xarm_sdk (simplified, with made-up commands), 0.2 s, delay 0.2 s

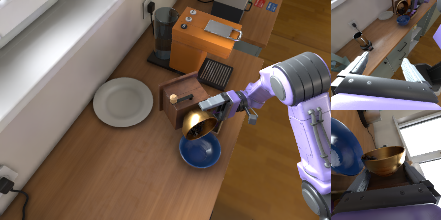R 232 -585 1020, 100 6 -1, 1 -7 100, 93. L 410 57 1169, 10 -83 -55, -91 14 -39, 94. Camera 510 -269 1689, -22 -47 -85, -94 34 6
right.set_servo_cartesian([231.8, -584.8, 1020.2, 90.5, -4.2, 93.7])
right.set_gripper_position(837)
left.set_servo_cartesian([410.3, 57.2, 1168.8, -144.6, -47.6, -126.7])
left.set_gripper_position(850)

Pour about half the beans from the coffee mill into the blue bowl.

right.set_servo_cartesian([230.1, -573.9, 1017.9, 89.5, 4.4, 93.9])
right.set_gripper_position(760)
left.set_servo_cartesian([409.9, 58.2, 1168.9, -144.5, -47.7, -126.7])
